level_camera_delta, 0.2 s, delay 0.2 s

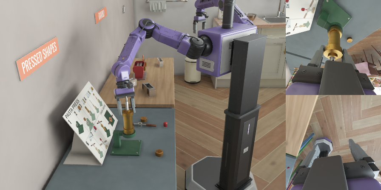R 449 495 2322, 0 100 0, 81 0 59, 94. L -106 653 1232, 11 93 -36, 95 0 30, 56. Base. Camera 873, -2 42 91, 100 4 0

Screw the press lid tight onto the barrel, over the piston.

R500500500 L499499501500503500516 B500500500
